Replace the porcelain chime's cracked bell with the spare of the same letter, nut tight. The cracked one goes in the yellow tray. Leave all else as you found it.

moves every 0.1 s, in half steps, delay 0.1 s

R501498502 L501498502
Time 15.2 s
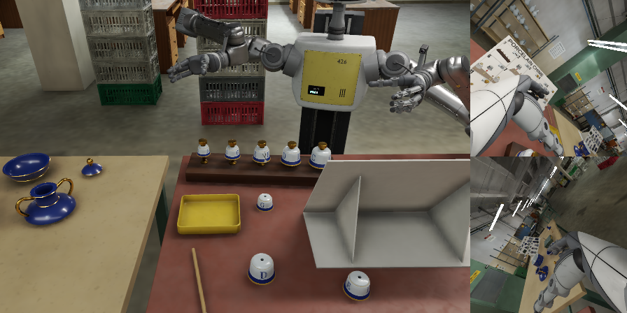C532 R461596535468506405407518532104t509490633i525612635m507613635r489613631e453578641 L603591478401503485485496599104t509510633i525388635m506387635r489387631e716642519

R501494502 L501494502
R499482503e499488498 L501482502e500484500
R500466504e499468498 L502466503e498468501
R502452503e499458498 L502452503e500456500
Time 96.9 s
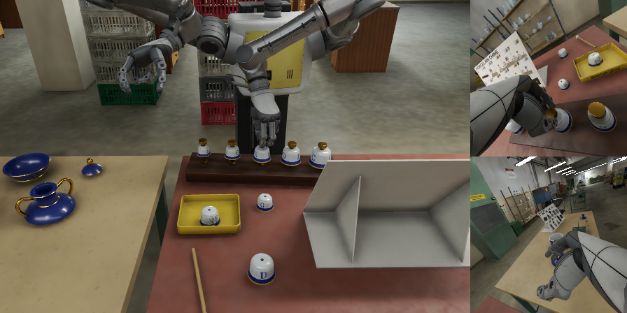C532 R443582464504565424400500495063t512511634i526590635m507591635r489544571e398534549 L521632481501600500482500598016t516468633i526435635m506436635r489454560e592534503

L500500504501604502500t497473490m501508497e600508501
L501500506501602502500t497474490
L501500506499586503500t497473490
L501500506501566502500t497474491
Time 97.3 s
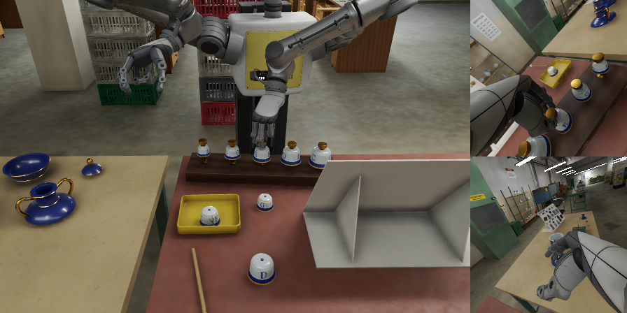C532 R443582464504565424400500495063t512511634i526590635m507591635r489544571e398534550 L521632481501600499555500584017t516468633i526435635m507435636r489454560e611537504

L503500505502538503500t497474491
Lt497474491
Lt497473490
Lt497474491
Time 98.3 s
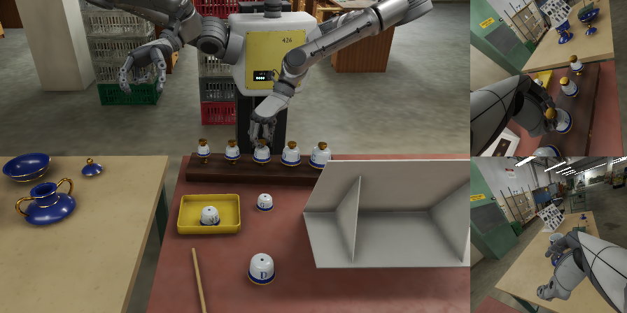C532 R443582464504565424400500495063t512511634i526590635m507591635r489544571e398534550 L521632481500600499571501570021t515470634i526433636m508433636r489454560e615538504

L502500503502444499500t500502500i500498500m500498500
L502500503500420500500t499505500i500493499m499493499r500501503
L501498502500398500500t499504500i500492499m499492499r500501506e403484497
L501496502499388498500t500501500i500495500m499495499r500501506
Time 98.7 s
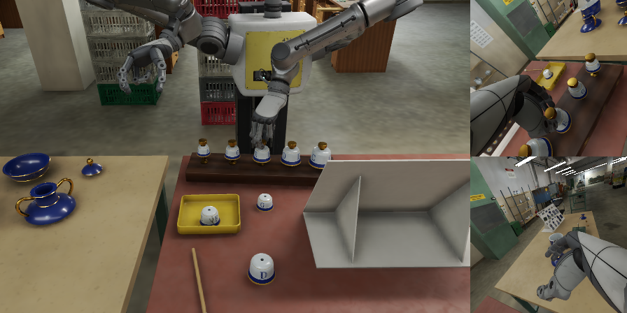C532 R443582464504565424400500495063t512511634i526590635m507591635r489544571e398534550 L521632482499600501532500595029t515473634i526428635m507428635r489455562e601535503

L501498502498386497500i500499501m500499500r500501506
L501498502498388497500m500501500r500501505
L501498502499388498500i500501500m500501500r500501504
L504498502499388498500m500501500
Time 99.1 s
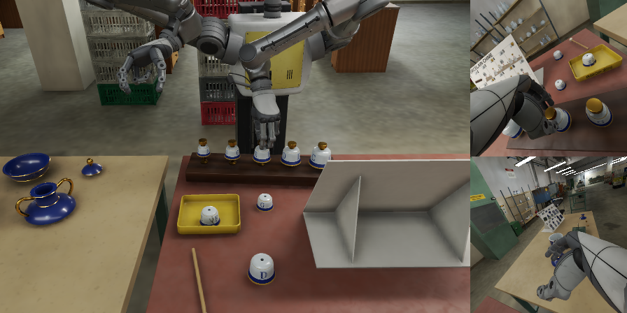C532 R443582464504565424400500495063t512511634i526590635m507591635r489544571e399534549 L521632481500600500452499588032t515473634i526425636m507425635r489456570e581537503

L504500502499386498500e432540495
L502500503501388497500
L501498502501388497500
L501498502500388500500
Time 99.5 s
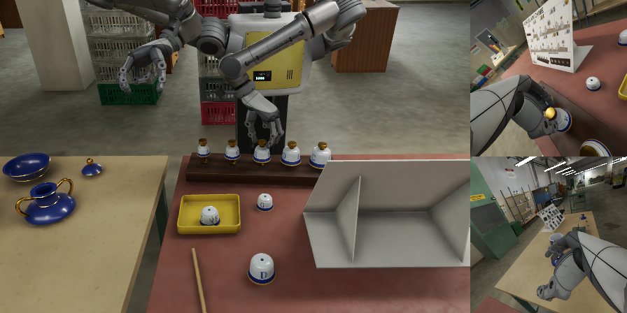C532 R443582464504565424400500495063t512511634i526590635m507591635r489544571e399534549 L521632482500600501403500523031t515473634i526426635m507426635r489456571e570546501

L502500503500388500500
L504500502500386500500
L504498502500388500500
L504498502500388500500e538536482
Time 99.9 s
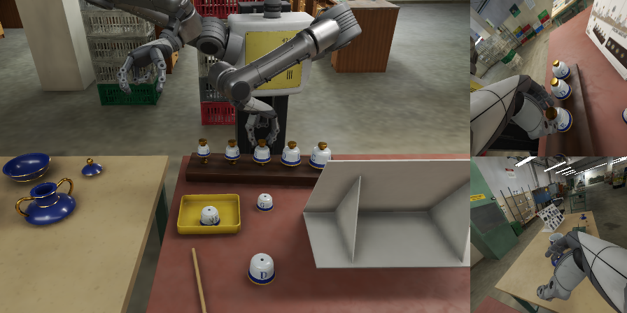C532 R443582464504565424400500495063t512511634i526590635m507591635r489544571e399534549 L521632481500600500418500443031t515473634i526426635m507426635r489456571e573557497

L501498502500388500500
L503498501500388500500
L504498502501386502500
L504498502501386502500
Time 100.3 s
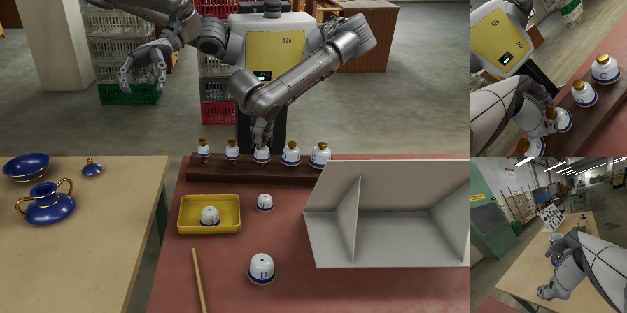C532 R443582464504565424400500495063t512511634i526590635m507591635r489544571e398534550 L521632481501600499486499401031t515473634i526426635m507426635r489456571e588561494

L504496502502388503500
L504496502502386503500
L504496502501386502500e599472519
L502496503501388502500
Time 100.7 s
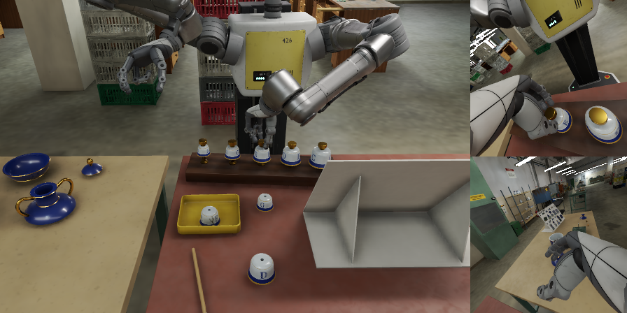C532 R443582464504565424400500495063t512511634i526590635m507591635r489544571e398534550 L521632481501600499564499424031t515473634i526426635m507426635r489456571e610557496

L502494503500390504500
L501494502500408504500
L501496502500432504500
L503498501499460503500
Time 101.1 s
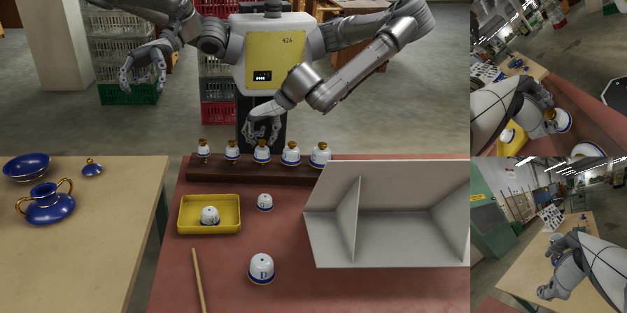C532 R443582464504565424400500495063t512511634i526590635m507591635r489544571e398534550 L521632482501600500599499485031t515473634i526426635m507426635r489456571e619545502

hold
hold
hold
Li500501500m500501500
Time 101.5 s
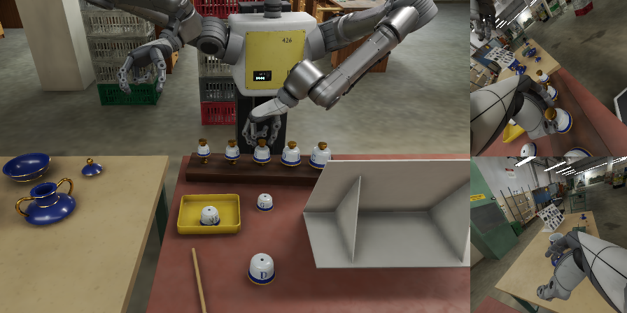C532 R443582464504565424400500495063t512511634i526590635m507591635r489544571e398534550 L521632481500600500600500497031t515473634i526426635m507426635r489456571e619543503

Lt500497501i500505500m500504500
Lm500505500
L501498502500502500500t501496500i500505500m500505500
L501498502500504500500t501495500i500505500m500505500
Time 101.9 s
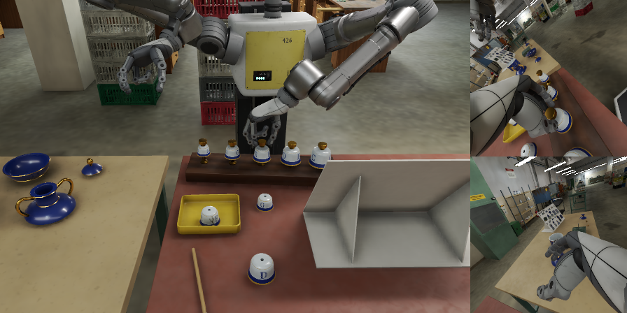C532 R443582464504565424400500495063t512511634i526590635m507591635r489544571e398534550 L521632481500600500600500497024t515471635i526430635m507430635r489456571e619543503

L502498503500506500500t501495500i500505500m500505500
L502498503500512500500t500501500i500501500m500502500
L502498503500522500500t501490497i499505498m500504498r500500499
L502498503500540500500t502479493i498510496m500509495r500500497
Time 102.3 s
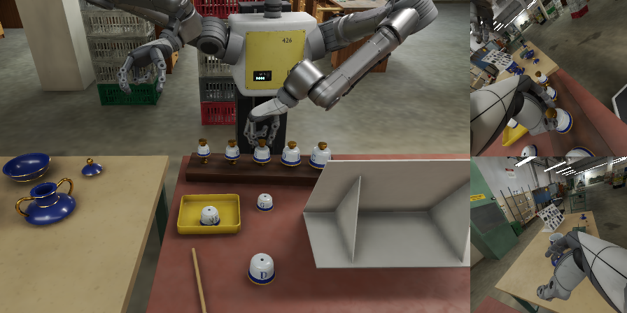C532 R443582464504565424400500495063t512511634i526590635m507591635r489544571e398534550 L521632481500600500599500489021t515470635i526433636m507433636r489456571e619546502

L501498502500558500500t503471489i497514495m499513494
L501498502500582500500t503472489r500500497
L501498502500600500500t503473490r500500497
L501498502500606500500t502473490i498514495r500500497
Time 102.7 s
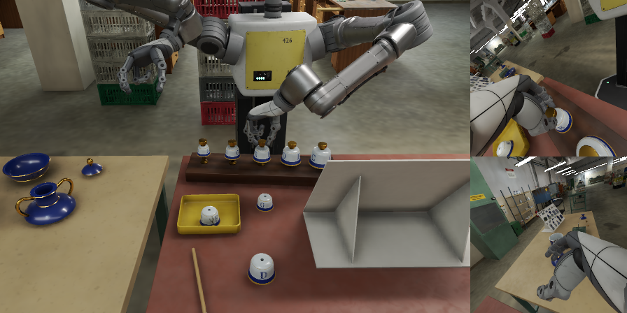C532 R443582464504565424400500495063t512511634i526590635m507591635r489544571e398534550 L521632481499600500581500442017t516466634i525433635m506434635r489456567e613558496

L499498503499610498500t502474490i498515495m500513494r500500497
L499498503499610498500t502474490r500499497e385514489
L499498503499610498500t502474490r500499497
L500498504498608497500t502473490r500499497
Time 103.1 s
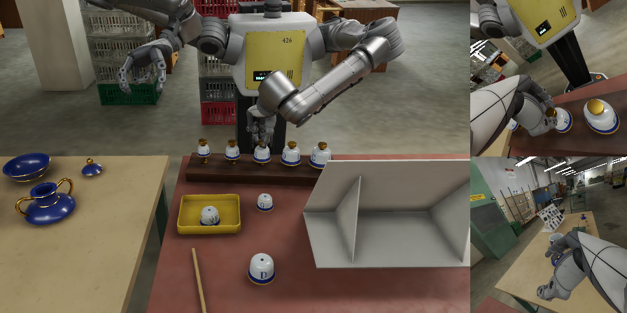C532 R443582464504565424400500495063t512511634i526590635m507591635r489544571e398534550 L521632481498600500513501401017t516467634i526434635m506434635r489456563e591562494

L502498503498610497500t502473490r500499498
L502498503498610497500t502473490i498514495
L500498504496610498500t502473490r499498499
L502498503497610499500t502473490e445462521
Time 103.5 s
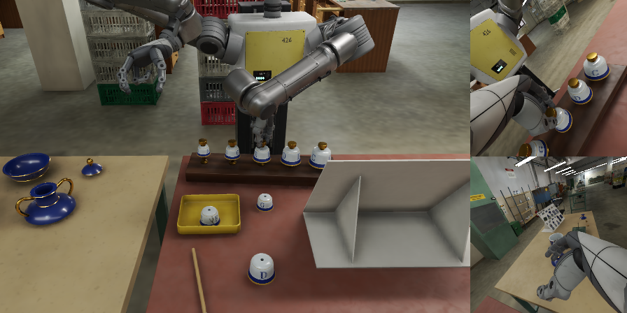C532 R443582464504565424400500495063t512511634i526590635m507591635r489544571e399534549 L521632481499600501437500423017t516467634i526434635m506434635r489454561e575559496

L502498503499610498500t502473490
L502498503496608498500t501473490
L502498503497608499500t501473490
L502498503497610499500t501473490
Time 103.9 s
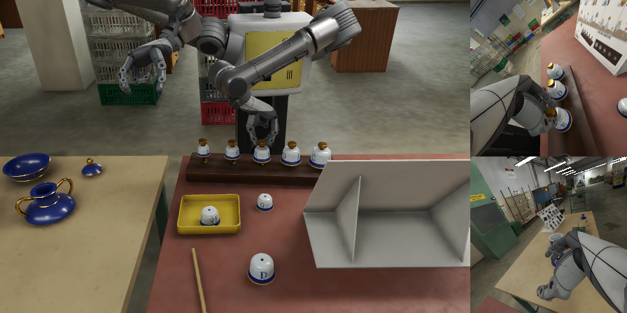C532 R443582464504565424400500495063t512511634i526590635m507591635r489544571e399534549 L521632481500600501400500494016t516467634i526434635m506434635r488453560e571549500

L501498502497610499500t501473490m500512495e520450514
L503498501500610500500t501473490
L503498501500610500500t501473490
L501498502498610501500t501473490
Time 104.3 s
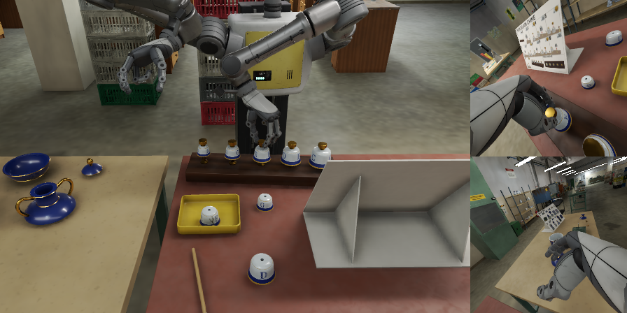C532 R443582464504565424400500495063t512511634i526590635m507591635r489544571e399534549 L521632481500600501427500569016t516467634i526434635m506434635r488453560e579539502

L501498502498610501500t501473490e576474504
L501498502500608500500t501473490
L501498502501608502500t501473490
L501498502501608502500t501473490e609510501
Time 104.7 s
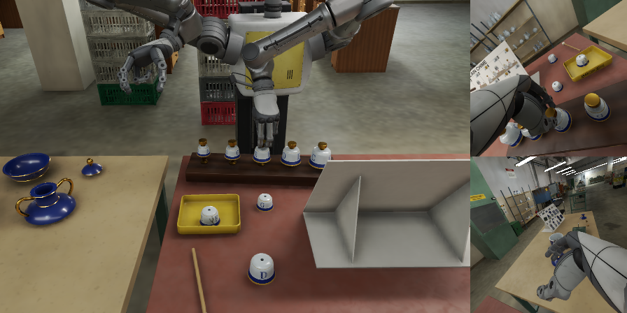C532 R443582464504565424400500495063t512511634i526590635m507591635r489544571e398534550 L521632481501600500502500600016t516467634i526434635m506434635r488453560e598536503

L502498503501604502500t501473490
L502498503499586503500t501473490e578518503
L501498502500564504500t501473490
L501498502502534503500t501473490
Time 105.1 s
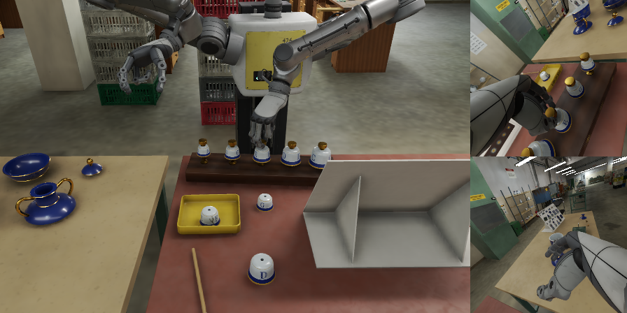C532 R443582464504565424400500495063t512511634i526590635m507591635r489544571e398534550 L521632481501600499566500575016t516467634i526434635m506434635r488453560e614538503

Lt501473490
L501498502501500502500t501473490
Lt501473490
Lt500479493i497510496m500509496
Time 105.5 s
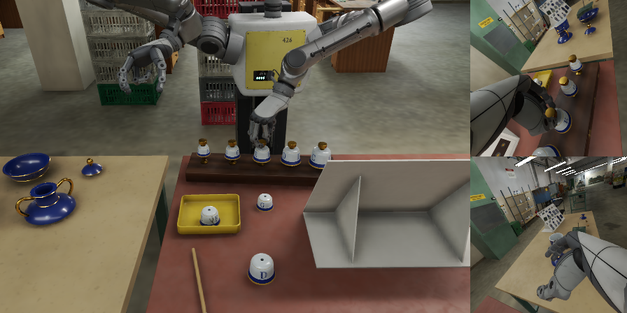C532 R443582464504565424400500495063t512511634i526590635m507591635r489544571e398534550 L521632481500600500573500568017t516467634i526434635m506434635r488453560e616539503

Lt500493498i499504499m500503499
L501498502500498500500t500501500i501500500m500499500
L501498502500494500500i501500500
L502500503500488500500i500499500m500499500
L502500503500468500500t500500499i499499500m500499500
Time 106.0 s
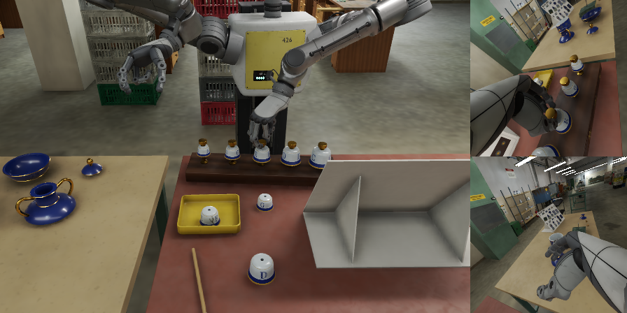C532 R443582464504565424400500495063t512511634i526590635m507591635r489544571e398534550 L521632481500600500570500572021t515469634i527433635m506432635r488453560e615539503

L502498503500444500500t500502500i499497500m500497500
L500498504499418498500t499505500i499493500m500494500r500502503e424482496
L499498503499398498500t499504500i499493499r500501505
L498498501499390498500t500502500i500496500r501501506
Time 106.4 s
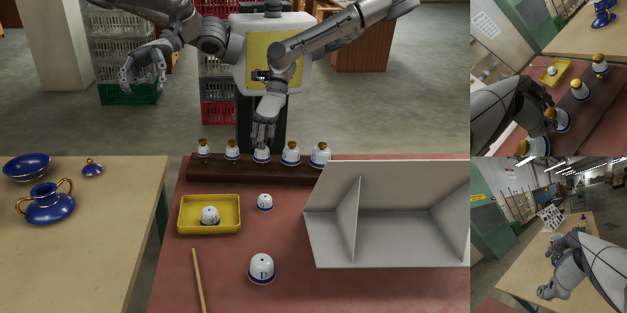C532 R443582464504565424400500495063t512511634i526590635m507591635r489544571e398534550 L521632481499600501520499598031t515473634i526426635m506427635r488454563e601536503

L501498502499388498500r501501506e388502498
L502500503498388497500i500501500r500501505
L502498503498388497500r500502504
L502500503501390497500
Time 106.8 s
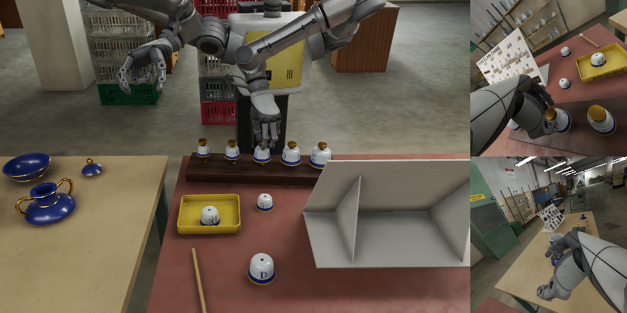C532 R443582464504565424400500495063t512511634i526590635m507591635r489544571e399534549 L521632481499600500440500580031t515473634i526426635m506426635r489456570e580538502

L502500503502390499500t500499500
L502500503501388497500
L502500503501388497500
L502500503500390500500e476546491
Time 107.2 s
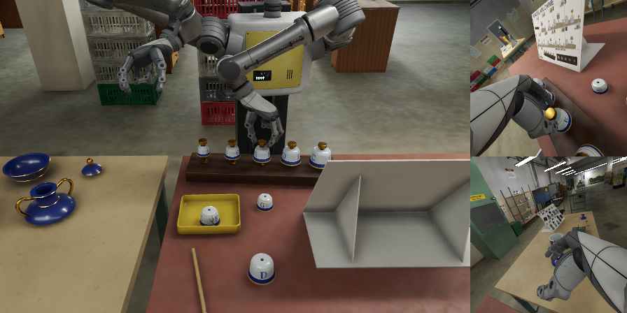C532 R443582464504565424400500495063t512511634i526590635m507591635r489544571e399534549 L521632481500600500400500510031t515473634i526426635m506426635r489457571e571548500

L502500503500390500500e485530495
L501498502500390500500
L501498502501388502500
L504500502501388502500e543540479
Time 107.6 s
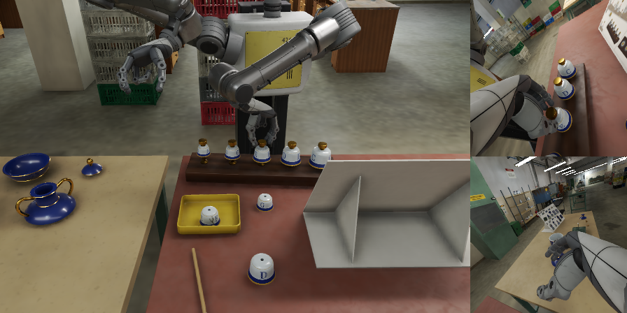C532 R443582464504565424400500495063t512511634i526590635m507591635r489544571e399534549 L521632482500600500426500433030t515473634i526426635m506426635r489457571e572555498

L505500501501388502500
L504498502501390502500
L502498503501390502500
L501498502501388502500
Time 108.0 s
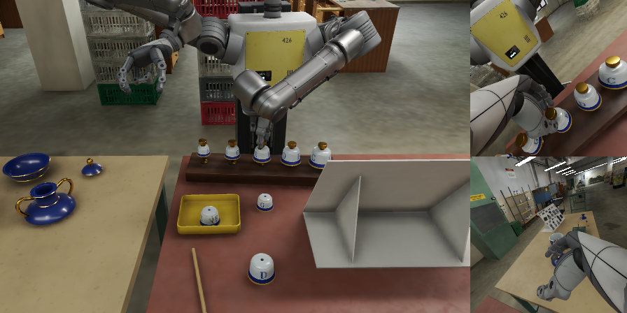C532 R443582464504565424400500495063t512511634i526590635m507591635r489544571e398534550 L521632481501600499499499400030t515473634i526426635m506426635r489457571e588559494

L503498501500388504500
L504498502500388504500
L504498502500388504500
L502496503500388504500
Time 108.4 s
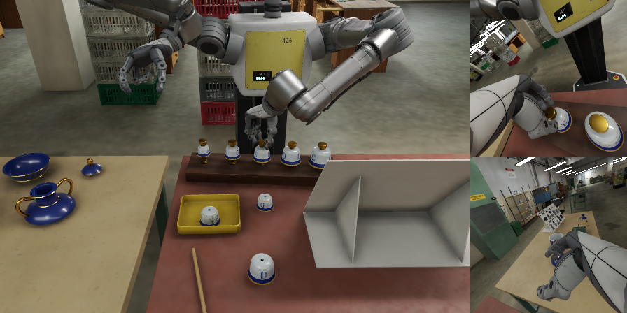C532 R443582464504565424400500495063t512511634i526590635m507591635r489544571e398534550 L521633481501600500573499432030t515473634i526426635m506426635r489457571e610555496

L502496503499392503500
L502496503499410503500
L501496502499436505500
L501498502498466504500
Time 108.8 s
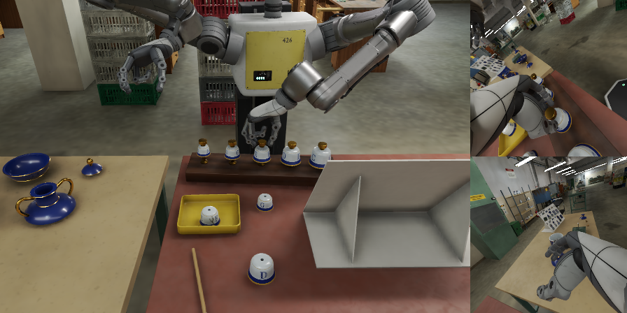C532 R443582464504565424400500495063t512511634i526590635m507591635r489544571e398534550 L521632482500600500600500491030t515473634i526426635m506426635r489457571e618543502

hold
hold
L504498502501500502500
hold
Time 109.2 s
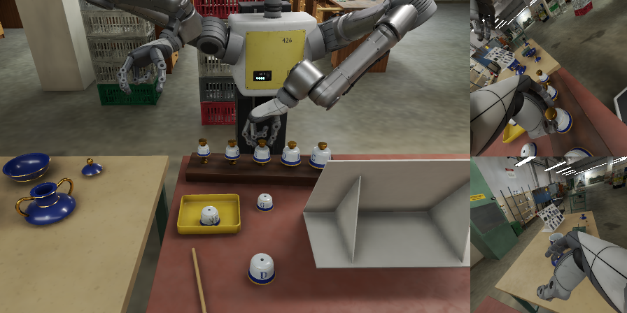C532 R443582464504565424400500495063t512511634i526590635m507591635r489544571e398534550 L521632481500600500600500497030t515473634i526426635m506426635r489457571e618542503

L502498503500500500500m500502500
Lt501496500i500504500m500505500
hold
Li500504500m501505500
